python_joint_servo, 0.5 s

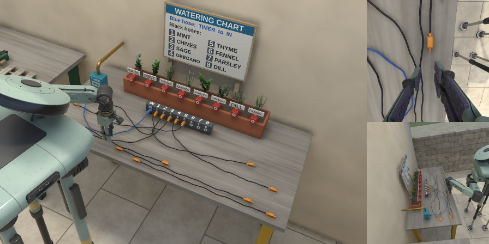R joints -86 108 73 137 -115 -88 -151, 524 68 68, 0 0 -100, -99 -13 0, 26. Torso joints 592. Base. Camera -378 -838 1320, 64 36 -67, 54 -84 6
arm.servo_j([-1.508, 1.880, 1.267, 2.392, -1.999, -1.540, -2.630])
arm.gripper.move(0.026)
torso.move(0.592)
base.move(0.000, 0.000, 0.000)

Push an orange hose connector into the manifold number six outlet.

arm.servo_j([-1.503, 1.882, 1.267, 2.392, -1.998, -1.541, -2.630])
base.move(-0.001, -0.026, 0.000)
